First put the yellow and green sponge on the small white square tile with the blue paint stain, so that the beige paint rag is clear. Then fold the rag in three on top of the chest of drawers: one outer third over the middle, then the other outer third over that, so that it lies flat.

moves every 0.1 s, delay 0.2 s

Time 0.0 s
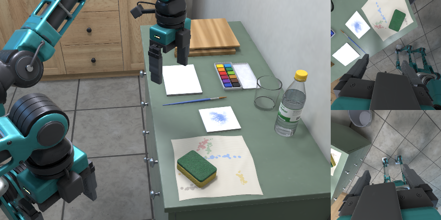C540 R457636336500600500437500422094e399591292 L504625432500600500437500422094e450580481

hold
L501503498
L503508495500501500500
L506518490500503500500
L509528484500504500500
L512536479500505500500
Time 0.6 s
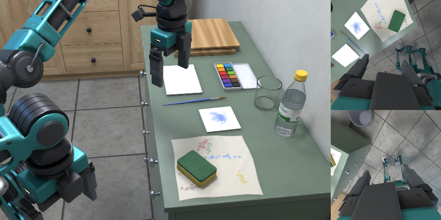C540 R457636336500600500437500423094e399591292 L505628430500600500436500423094e451581480

L513540476500505500500
L514542476500505500500
L514542476499506500500e523504481
L514540476499506499500
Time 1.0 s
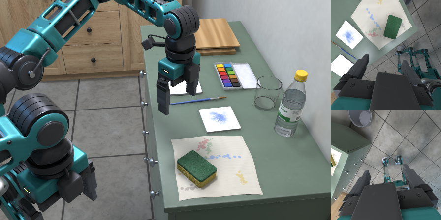C540 R457636336500600500437500422094e399591292 L510644421499600501430500428094e459585476

L513537477500505499500
L510529482500504499500
L506518489
L503508494499501500500
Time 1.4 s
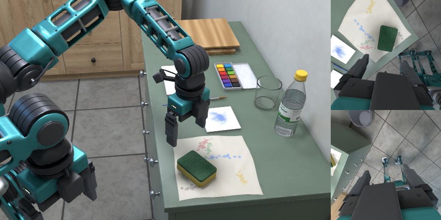C540 R457636336500600500437500422094e399591292 L515661411499600501425500434094e469586466

L502503498499501500500
hold
hold
L500500500
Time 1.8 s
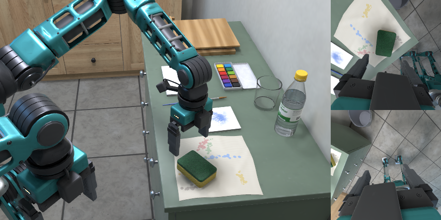C540 R457636336500600500437500422094e399591292 L516665409500600500424500435094e472586463

L502504499
L505509497500500500497
L509517494
L512524491500500500496
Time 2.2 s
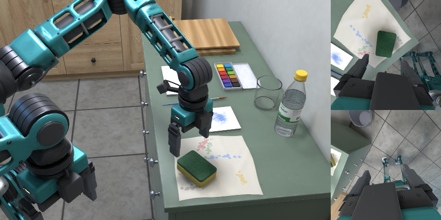C540 R457636336500600500437500423094e399591292 L517666408500600500424500435094e473586462

L512528492500500500496
L509529494500500500496
L505527496500500499497
L502524498500500499496
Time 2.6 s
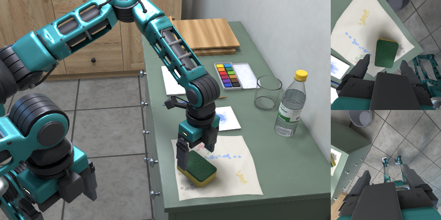C540 R457636336500600500437500422094e399591292 L522677405499600500424500435086e478589455

L500518500
L500512501
L500505500
L500501500
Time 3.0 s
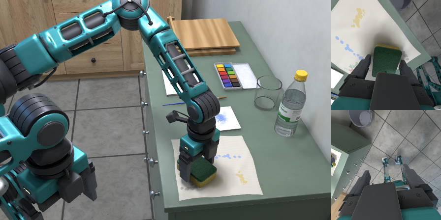C540 R457636336500600500437500422094e399591292 L523686404500600500424500435082e481592451

hold
L500500500499500500496
hold
L500500500500500500500
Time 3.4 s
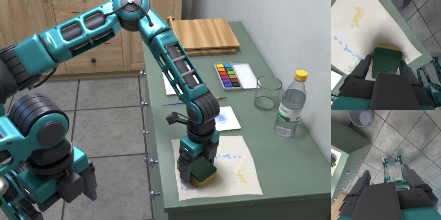C540 R457636336500600500437500423094e399591292 L523687404500600500424500435082e481593451

L500500500500500500496
hold
L500500500500500500496
hold
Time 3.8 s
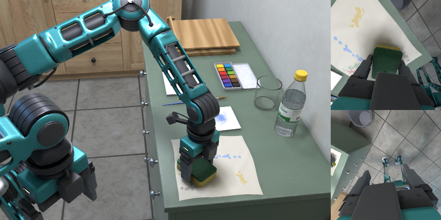C540 R457636336500600500437500423094e399591292 L523687404500600500424500435074e481593451

L500500500500500500496
hold
L500500500500500500496
hold
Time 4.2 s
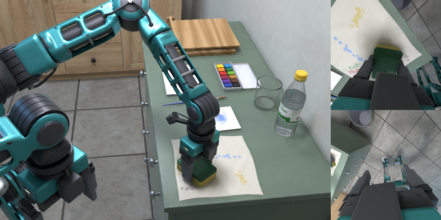C540 R457636336500600500437500423094e399591292 L523687404500600500424500435066e481593451

L500500500500500500496
hold
L500500500500500500496
hold
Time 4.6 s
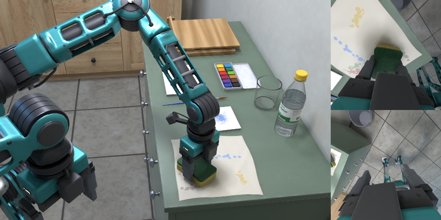C540 R457636336500600500437500423094e399591292 L523687404500600500424500435060e481593451

L500500500500500500496
hold
L500500500500500500496
hold
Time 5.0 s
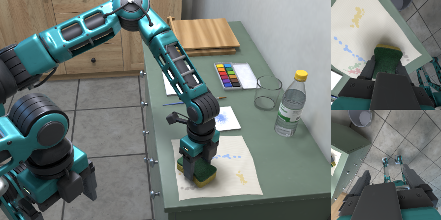C540 R457636336500600500437500422094e399591292 L523687404500600500424500435055e481593451

hold
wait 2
L501494501500500500496
L501487503500500500490
L502479507500498500500
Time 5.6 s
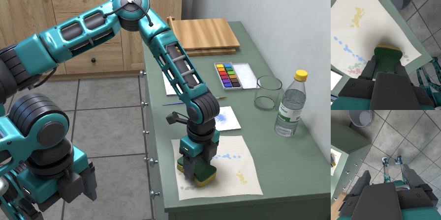C540 R457636336500600500437500422094e399591292 L523687404500600500424500435051e481593451

L502484506500498500507
hold
hold
L500500500
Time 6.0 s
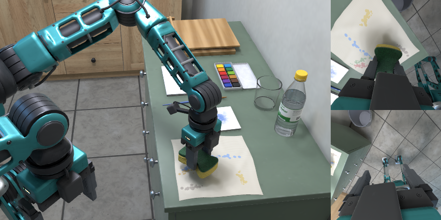C540 R457636336500600500437500423094e399591292 L523680406500600499425500434045e479591455

L500499500500500500496
L501497503
L503494508
L507489516500498500496
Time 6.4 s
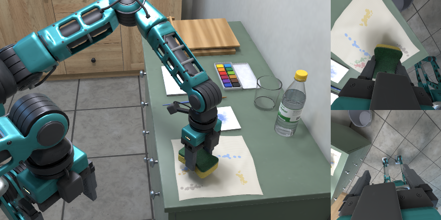C540 R457636336500600500437500423094e399591292 L523680406500600500425500434053e479591455

L510485524500494500500
L511489528500489500496
L511495527500486500500
L511498526501484500496
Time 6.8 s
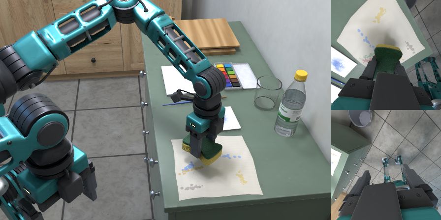C540 R457636336500600500437500423094e399591292 L527675415500600499429500429048e477592460

L510499524501483500500
L510500523500483500500
L510500524500483500500
L510499524500483500500
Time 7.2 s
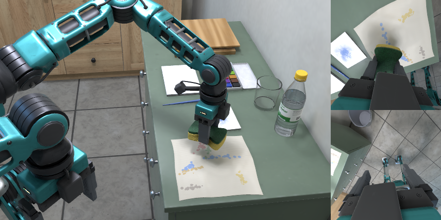C540 R457636336500600500437500423094e399591292 L532674426500600500449500414046e474594464

L510499523500483500496
L509500524501483500509
L509500523501483500500
L506500515500489500500
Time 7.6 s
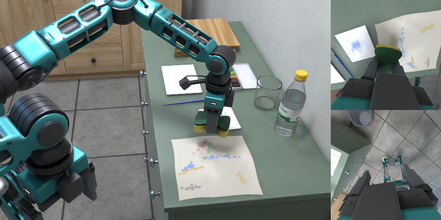C540 R457636336500600500437500423094e399591292 L536674436500600499473500404044e473596467

hold
hold
L500500500500500500500
L501500503500498500500
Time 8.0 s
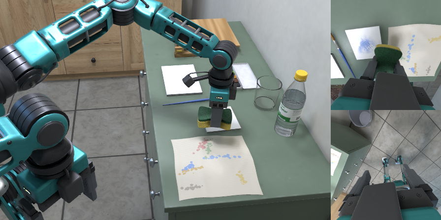C540 R457636336500600500437500423094e399591292 L538674441500600500486500401047e473597468

L503501507500496500500
L505502512500493500500
L507503517500489500500
L509504522500486500500
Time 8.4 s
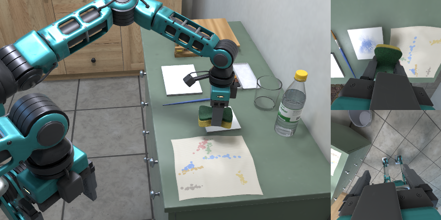C540 R457636336500600500437500423094e399591292 L539674444500600499490500400047e473597468

L510505524501485500500
L510510523501487500500
L509514520500490500500
L506518515500495500500
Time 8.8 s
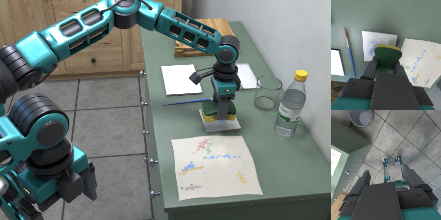C540 R457636336500600500437500422094e399591292 L543676453500600500511500401047e474599468

L504519509
L502515504
L501510501500500500537
L500505499
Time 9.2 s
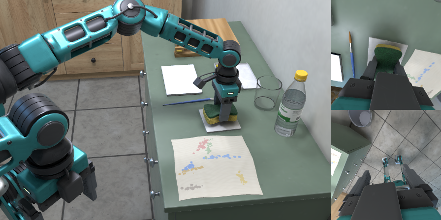C540 R457636336500600500437500422094e399591292 L546684459500600500518500402047e477603465

hold
L500501500
hold
hold
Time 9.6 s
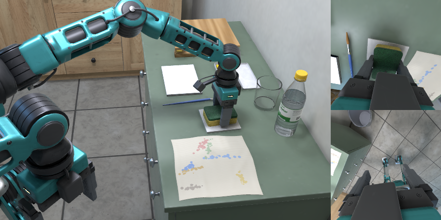C540 R457636336500600500437500423094e399591292 L546686459500600500518500402069e477604464

hold
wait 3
L500494500
L500486500
L500475500
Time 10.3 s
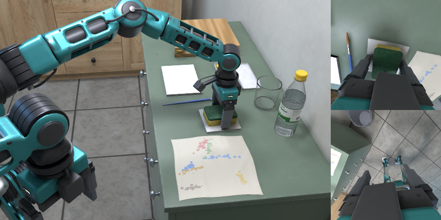C540 R457636336500600500437500423094e399591292 L546686459500600500518500402084e477604464

L498467498500499500475
L488472491500493500500
L478482484500487500460e482490519
L473493480500484500460
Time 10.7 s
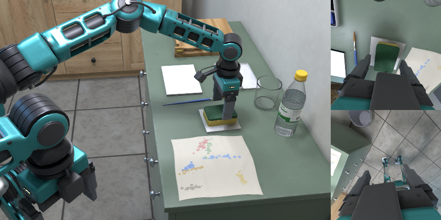C540 R457636336500600500437500423094e399591292 L546676458500600500518500402084e475601467

L471499478500483500460
L471503477500482500500
L471505477500482500460e490485504
L470507478500482501460e491480500
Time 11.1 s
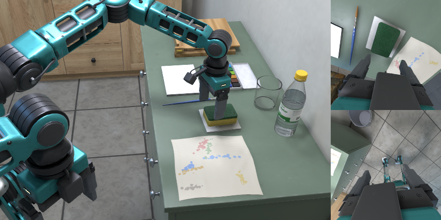C540 R457636336500600500437500423094e399591292 L534672450500600500540500408081e467598475

L470507478499482501463
L473507479499484500500
L476507482500486500500
L483505487500489501500
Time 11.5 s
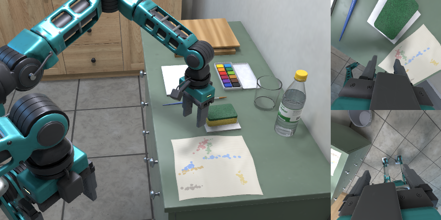C540 R457636336500600500437500423094e399591292 L521674441500600500563500422045e463591476

L490503492500493501500
L495501496
hold
hold
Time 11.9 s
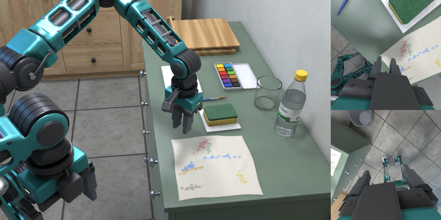C540 R457636336500600500437500422094e399591292 L513677435500600501575501434026e462588475

hold
L499504498
L497509496
L495516494
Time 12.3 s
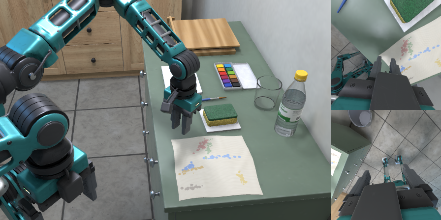C540 R457636336500600500437500422094e399591292 L513677434500600500575501434026e462587475

L494520494
L496520496
L498517498499499499500
L499512499
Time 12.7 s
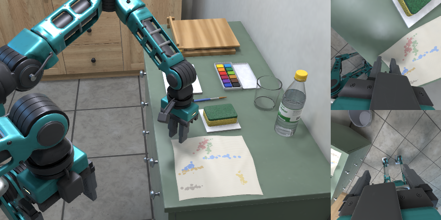C540 R457636336500600500437500423094e399591292 L510684432499600500575501434026e464591475

L500508500500500500500
hold
hold
hold
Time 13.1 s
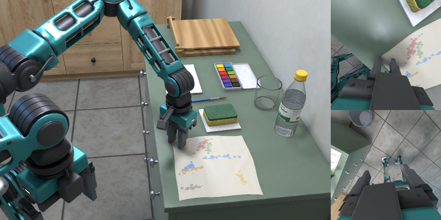C540 R457636336500600500437500423094e399591292 L510689432500600500576500435026e466594475

L500500500
hold
hold
L500501500
L500502500
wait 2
L501501499500500500490
L502501498500500500490
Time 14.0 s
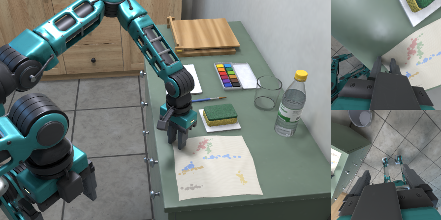C540 R457636336500600500437500423094e399591292 L510689432500600500576500435026e466595475

L503502498500500500490
L503501498500500500490
L503501498500500500492
L503502497500500500493e503502498
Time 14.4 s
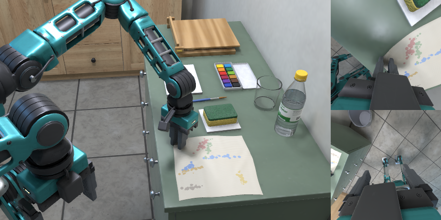C540 R457636336500600500437500422094e399591292 L511689431500600500576500435016e466596475

L503502497
L502501498500500500495
L501501499
hold
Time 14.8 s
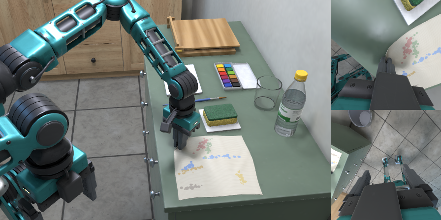C540 R457636336500600500437500422094e399591292 L512689430500600500576500434003e467597475

hold
L502499499500502500500
L503495499500505500500
L505491497500510500500
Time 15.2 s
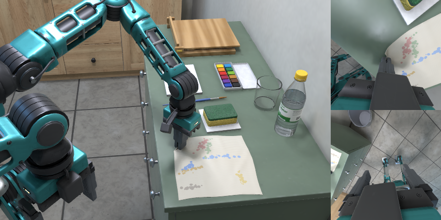C540 R457636336500600500437500422094e399591292 L513689430500600500575500434002e468597475

L507487495500514500500
L508487494500517500500
L509489494500518500500
L509490493500518500500
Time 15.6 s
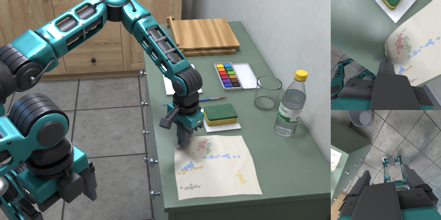C540 R457636336500600500437500423094e399591292 L515685428500600500563500422002e468597474

L509492492500519500500
L509493491500519500500
L509494489500518500500
L509495488500518500500
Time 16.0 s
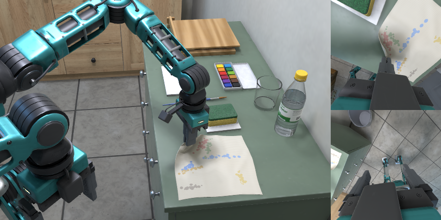C540 R457636336500600500437500423094e399591292 L519681425500600500539500408002e470598472

L509497487499519500500
L508497486499519500500
L506497485500518500500
L503498484500518500500
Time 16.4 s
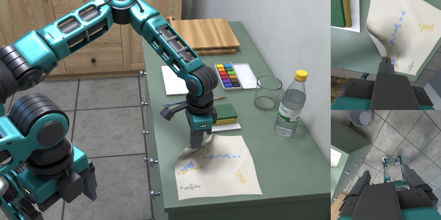C540 R457636336500600500437500423094e399591292 L523679419500600500511500401002e473596467

L501499482500519500500
L498499480500519500500
L495500479500518500500
L492501481499518500500
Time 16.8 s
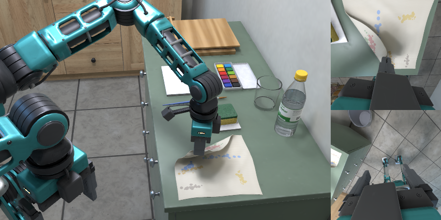C540 R457636336500600500437500423094e399591292 L524678412500600500483500401002e477593461

L491502484499519500500
L490505490500519500500
L489507496500518500500
L490509502500516500500
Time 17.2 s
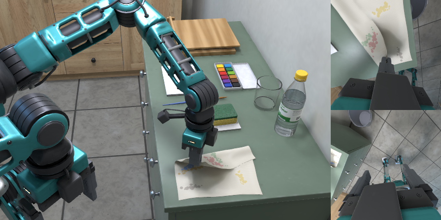C540 R457636336500600500437500422094e399591292 L520679404500600500456500410002e479592456

L491510507500514500500
L492510510500509500500
L495510512500505500500
L497509513
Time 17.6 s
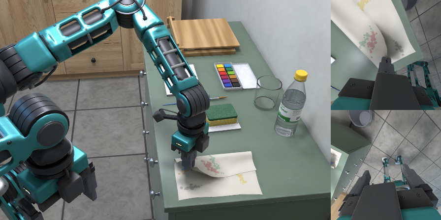C540 R457636336500600500437500422094e399591292 L516683405500600500437500423002e478594458

L498507511
L498504506
hold
L500500500
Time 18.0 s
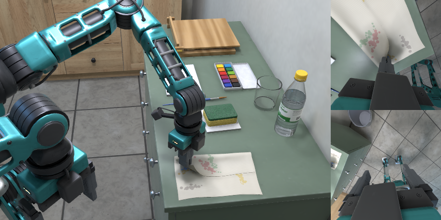C540 R457636336500600500437500423094e399591292 L515686410500600500434500425002e477597463

hold
L500500500500500500520
hold
hold
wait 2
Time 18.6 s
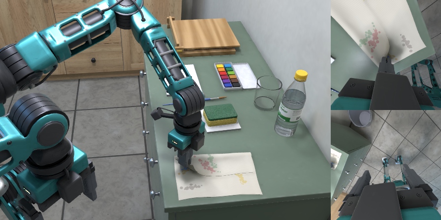C540 R457636336500600500437500423094e399591292 L515686410500600500435500424004e476597463

hold
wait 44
L500499500
L500495500
L501491501500500500490
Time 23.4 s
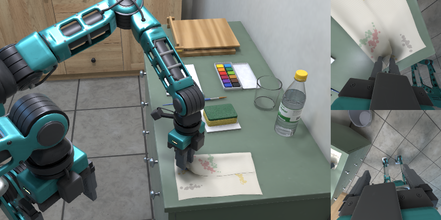C540 R457636336500600500437500423094e399591292 L515686410500600500434500424022e476597463

L504488505500500500490
L506488507500500500485
L503500504
L498513498
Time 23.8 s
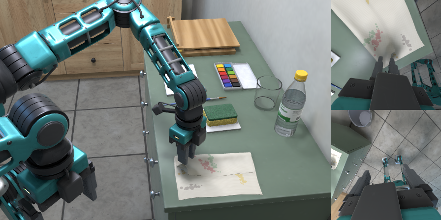C540 R457636336500600500437500423094e399591292 L516682412500600500435500424015e475597465

L494517493
L491513489
L489508486
L489504486
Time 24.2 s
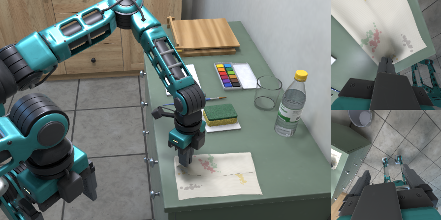C540 R457636336500600500437500423094e399591292 L514687410500600500434500424005e476597464

L491503490500500500497
L495503494
L498503498500500500505
L499502500500500500507
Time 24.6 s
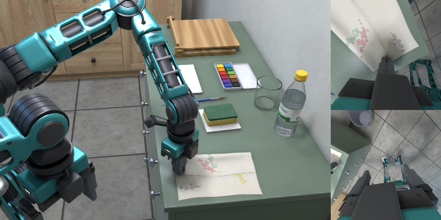C540 R457636336500600500437500422094e399591292 L510689405500600500434500424000e478596460

hold
hold
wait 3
L500496501500500501504
L500490500500500501509
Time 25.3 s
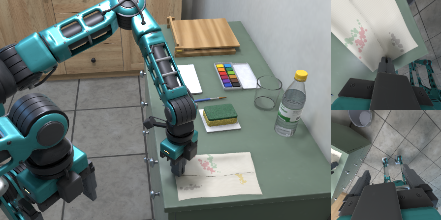C540 R457636336500600500437500422094e399591292 L510689405500600500434500424004e478596459

L501481497
L503474491500500500507
L507478478
L510486466500500500504
